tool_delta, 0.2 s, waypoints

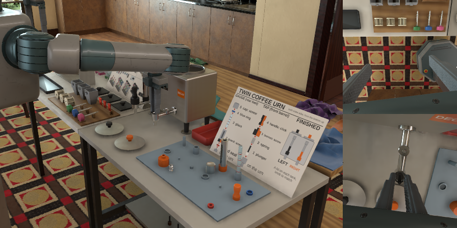R -68 657 1522, 0 100 0, 60 0 -80, 20. L -650 359 1811, 0 100 0, 71 0 -71, 128. Base. Camera 790, 0 41 91, 100 -1 0

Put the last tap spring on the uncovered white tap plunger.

R499500492500500500500 L500500500500500500500 B500500500
